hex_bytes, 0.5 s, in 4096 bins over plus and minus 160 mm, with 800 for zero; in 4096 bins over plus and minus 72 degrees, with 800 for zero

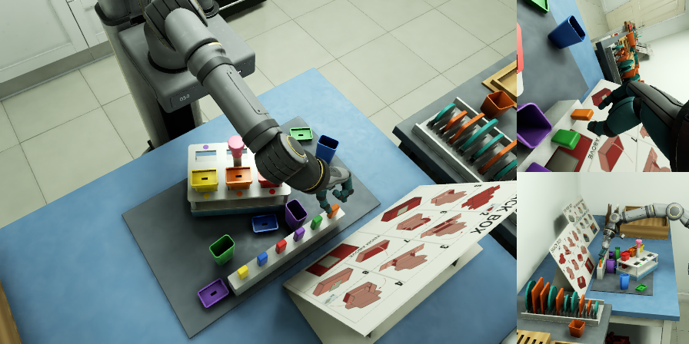R 166 656 308, 24 91 -33, 82 0 57, 16, tips 13 19 105, 13 60 106, 5 36 63. Base. Camera 785, 1 87 50, 100 -2 0

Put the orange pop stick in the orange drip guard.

8538048B0800800800CC9800800800800800800800800800800800800
